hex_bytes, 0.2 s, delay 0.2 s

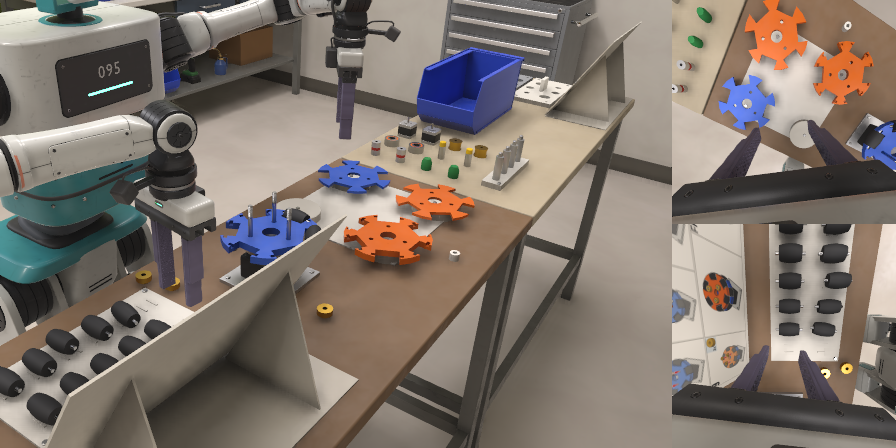R -205 572 817, 0 100 0, -75 0 66, 55. L 43 468 1285, 0 100 0, 6 0 -100, 87. Base. Camera 1520, 3 48 88, 100 -6 0

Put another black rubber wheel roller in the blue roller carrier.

85B8178447F28157AE926800800800800800800527800800800
